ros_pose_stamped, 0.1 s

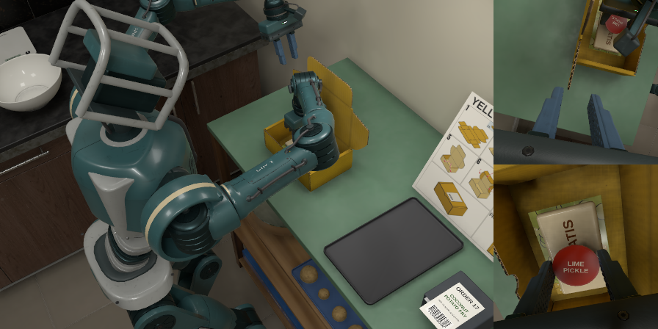R 504 34 67, -1 -1 -100, 100 4 -1, 51. L 568 203 229, 1 -32 -95, -100 -5 0, 30. Base. Camera -128 -897 1243, 29 61 -74, 85 -52 -10
right_pose: {position: {x: 0.5043, y: 0.0340, z: 0.0673}, orientation: {x: -0.694, y: -0.720, z: 0.007, w: 0.001}}
right_gripper: {position: 0.0511}
left_pose: {position: {x: 0.5680, y: 0.2034, z: 0.2295}, orientation: {x: 0.714, y: -0.681, z: 0.115, w: 0.112}}
left_gripper: {position: 0.0302}
base: {forward: 0.0000, left: 0.0000, turn_left: 0.000}

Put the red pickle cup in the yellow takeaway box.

right_pose: {position: {x: 0.5043, y: 0.0342, z: 0.0568}, orientation: {x: -0.694, y: -0.720, z: 0.006, w: 0.001}}
right_gripper: {position: 0.0481}
left_pose: {position: {x: 0.5679, y: 0.2034, z: 0.2295}, orientation: {x: 0.714, y: -0.681, z: 0.115, w: 0.112}}
